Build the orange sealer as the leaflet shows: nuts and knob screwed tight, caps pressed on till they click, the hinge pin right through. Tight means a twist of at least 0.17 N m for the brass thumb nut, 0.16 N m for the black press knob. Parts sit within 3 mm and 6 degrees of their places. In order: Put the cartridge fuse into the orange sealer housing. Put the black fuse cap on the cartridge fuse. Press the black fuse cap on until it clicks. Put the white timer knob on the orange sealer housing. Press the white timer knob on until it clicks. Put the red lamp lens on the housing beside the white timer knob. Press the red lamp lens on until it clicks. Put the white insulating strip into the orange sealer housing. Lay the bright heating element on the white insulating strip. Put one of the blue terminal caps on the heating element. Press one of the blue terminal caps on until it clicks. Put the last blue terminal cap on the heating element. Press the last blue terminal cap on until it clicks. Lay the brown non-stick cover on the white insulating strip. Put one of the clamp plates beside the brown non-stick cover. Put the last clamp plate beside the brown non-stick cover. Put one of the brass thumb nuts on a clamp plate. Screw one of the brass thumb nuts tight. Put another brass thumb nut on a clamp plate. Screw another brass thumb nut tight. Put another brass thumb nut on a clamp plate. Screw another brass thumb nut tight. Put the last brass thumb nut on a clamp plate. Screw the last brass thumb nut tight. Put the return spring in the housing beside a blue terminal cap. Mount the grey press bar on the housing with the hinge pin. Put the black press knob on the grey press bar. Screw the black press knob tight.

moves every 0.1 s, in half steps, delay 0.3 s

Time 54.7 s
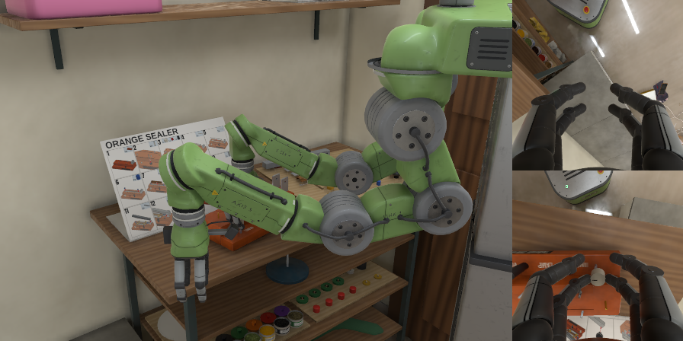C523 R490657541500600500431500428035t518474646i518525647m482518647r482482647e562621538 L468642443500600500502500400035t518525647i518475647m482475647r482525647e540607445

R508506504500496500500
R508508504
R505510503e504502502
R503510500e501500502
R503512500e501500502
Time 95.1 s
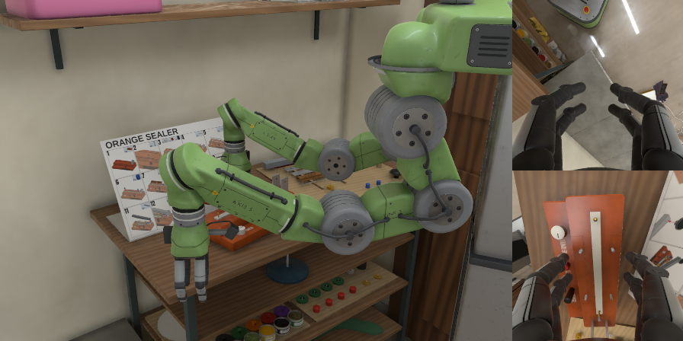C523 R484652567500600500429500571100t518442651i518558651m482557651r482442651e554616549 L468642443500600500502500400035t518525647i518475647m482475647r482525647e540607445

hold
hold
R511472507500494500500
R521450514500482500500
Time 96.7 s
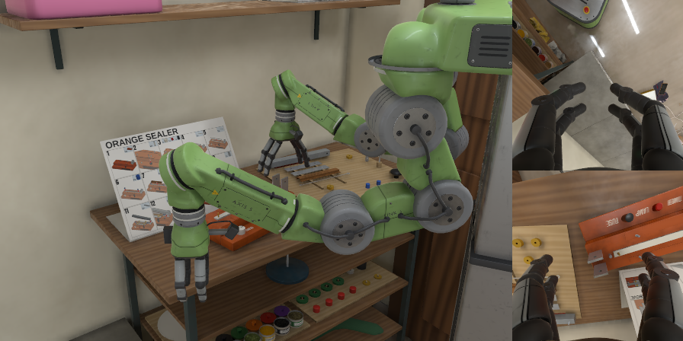C523 R523640598499600499417499445126t518426646i518573647m482574647r482427647e580601553 L468642444500600500502500400035t518525647i518475647m482475647r482525647e540607445

R599542580502404499500
R601550578502404499500
R602558574502406499500
R599562570502410499500
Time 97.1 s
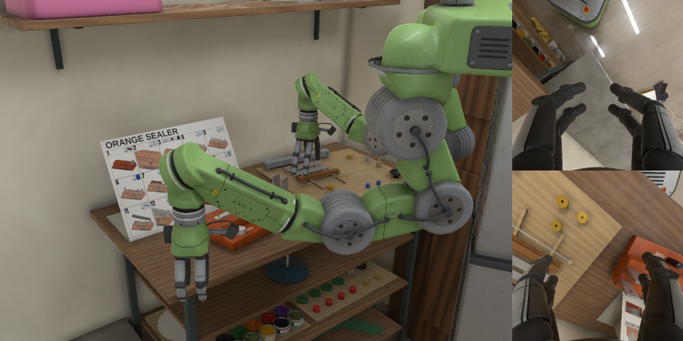C523 R542645615499600500471499404126t518426646i518573647m482574647r482427647e587601556 L468641444500600500502500400035t518525647i518475647m482475647r482525647e540607445

R574564551503430500500
R545560531504454499500
R520538512504476499500
hold
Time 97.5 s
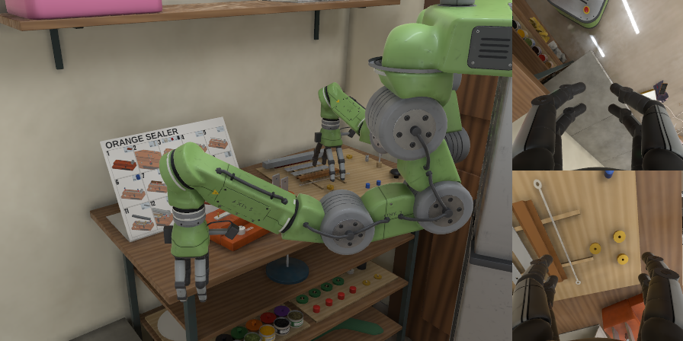C523 R562657630500600498535499406126t518426646i518573647m482574647r482427647e592602560 L468641444500600500502500400035t518525647i518475647m482475647r482525647e540607445

Re498544504
Re497544505
Re498542507
hold
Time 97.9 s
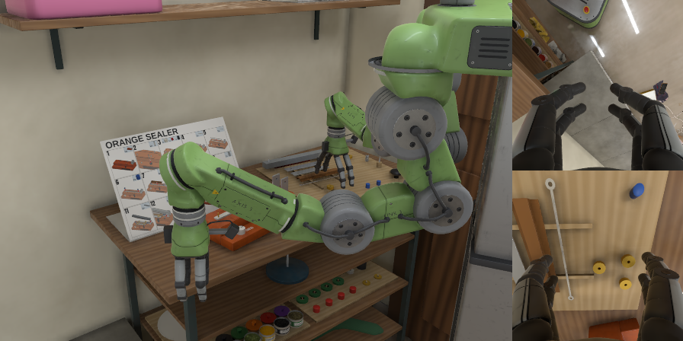C523 R566664633500600500549500413126t518426646i518573647m482574647r482427647e593605561 L468641444500600500502500400035t518525647i518475647m482475647r482525647e540607445

R500500500
Re496542508
R499498498
hold
hold
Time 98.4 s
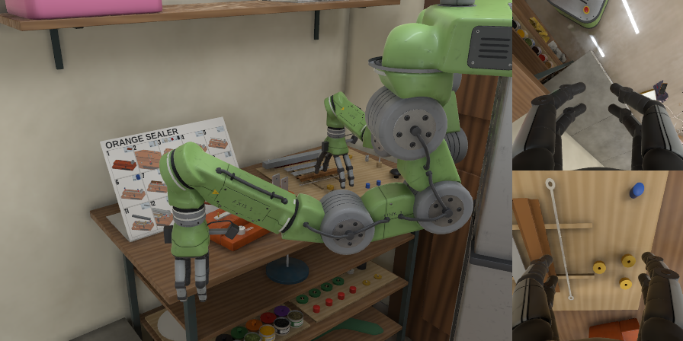C523 R565664633500600500549500413126t518426646i518573647m482574647r482427647e593605561 L468641444500600500502500400035t518525647i518475647m482475647r482525647e540607445

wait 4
R502514499
R503530500500502500500
R504536499
R503532498
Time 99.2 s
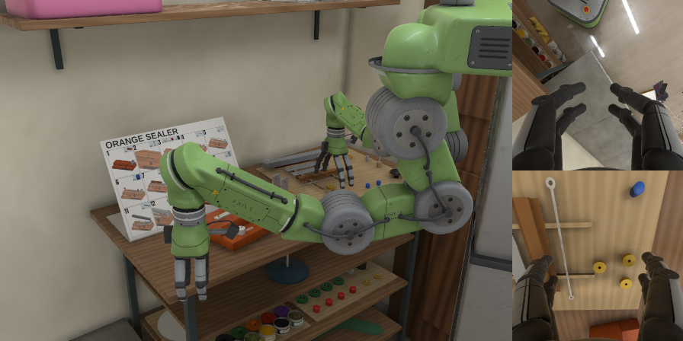C523 R565664633500600500549500413126t518426646i518573647m482574647r482427647e593605561 L468641444500600500502500400035t518525647i518475647m482475647r482525647e540607445

R502520499
Re500518500 Le500498500
R502498499
hold
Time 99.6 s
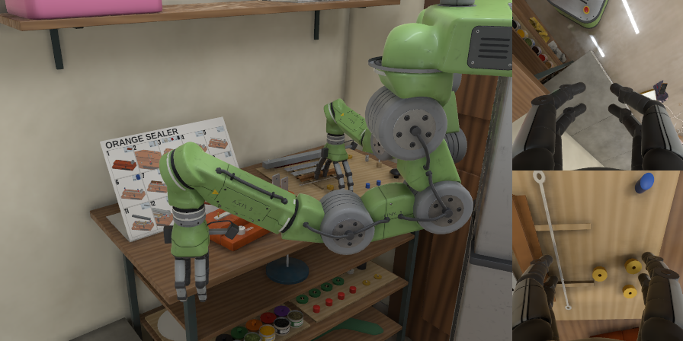C523 R565671633500600500548500412126t518426646i518573647m482574647r482427647e593608561 L468641444500600500502500400035t518525647i518475647m482475647r482525647e540607445

hold
R505500493t500503500i500498500m500497500r500502500
R507500487t500509500i500492500m500492500r500508500
R509498483t500512500i500489500m500488500r500511500
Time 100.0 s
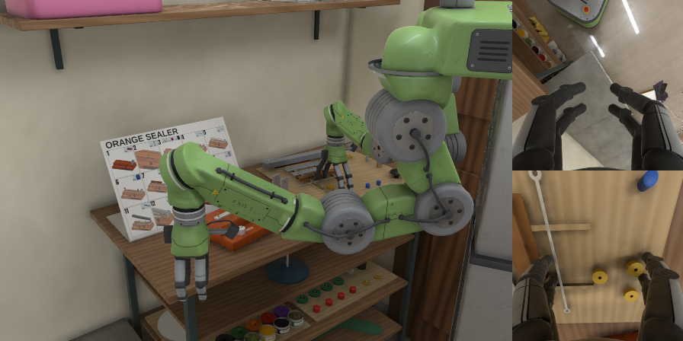C523 R565672633500600500548500412126t518426646i518573647m482574647r482427647e593610561 L468641444500600500503500400035t518525647i518475647m482475647r482525647e540606445

R511498481t500511500i500490499m500489499r500510499
R510498484t500508500i500490499m500489499r500510499
R509496485t500506500i500490500m500489500r500510500
R507480492t500505500i500489500m500488500r500512500
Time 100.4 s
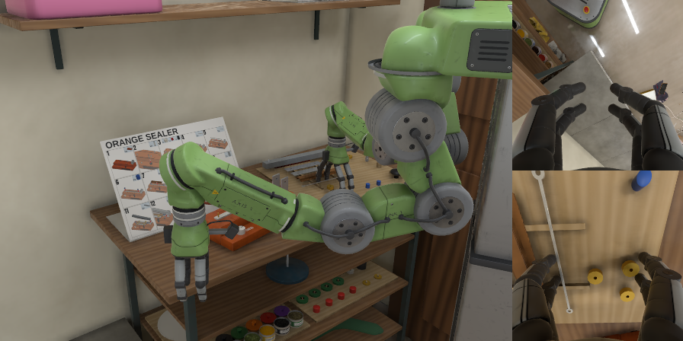C523 R566672631500600500548500412115t518434647i518566647m482566647r482434647e594611559 L468641444500600500503500400035t518525647i518475647m482475647r482525647e540606445

R506464501t500505500i500488500m500487499r500512500
R505462519t500506500i500489498m500488495r500511498
R505470532t500508500i500488493m500487489r500512492
R508484542t500508500i500488487m500487486r500512487
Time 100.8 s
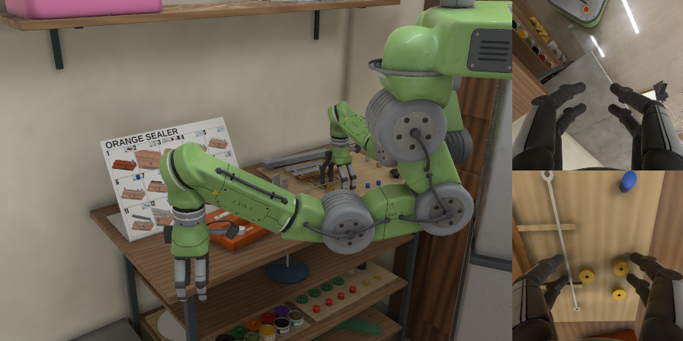C523 R568670628500600500548500412094t518444647i518554647m482552647r482446647e595610556 L468641444500600500502500400035t518525647i518475647m482475647r482525647e540606445

R509494547t500509497i500488486m500489489r500512486
R509498549t500509493i500490490m500490494r500510491
R508498545t500509490i500490496m500491498r500510496
R506498526t500512487i500490499m500489500r500510499
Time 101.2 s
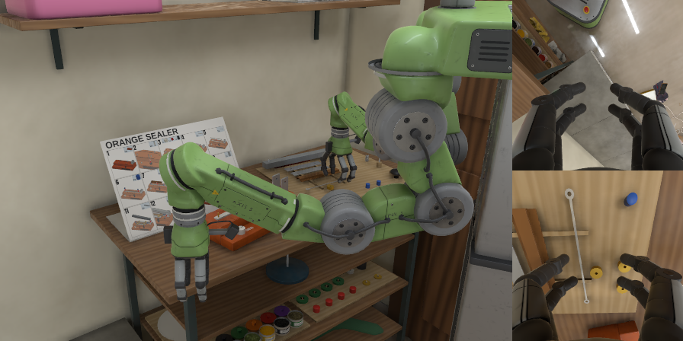C523 R569664634500600500548500412069t518452647i518538640m482535637r482463640e594607561 L468642444500600500502500400035t518525647i518475647m482475647r482525647e540606445

Rt500511490i500488499m500488499r500512499
R502498499t500509494i500489500m500495500r500511500
Rt500506498i500495500m500495500r500505500
Rt500505500i500496500m500497500r500504500
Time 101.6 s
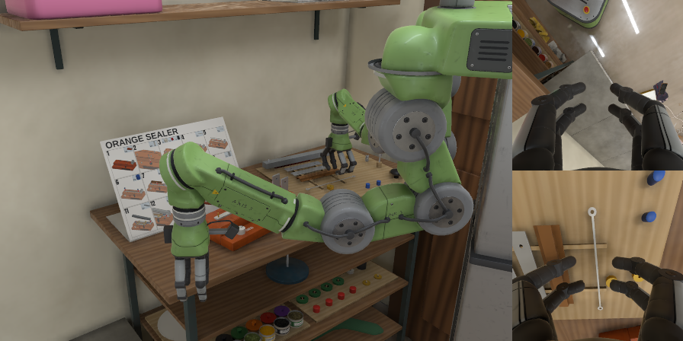C523 R570664643500600500548500412044t518465637i518525631m482523631r482475631e593606569 L468641444500600500502500400035t518525647i518475647m482475647r482525647e540606445

Rt500507500
Rt500507500
Rt500506500
Rt500506500
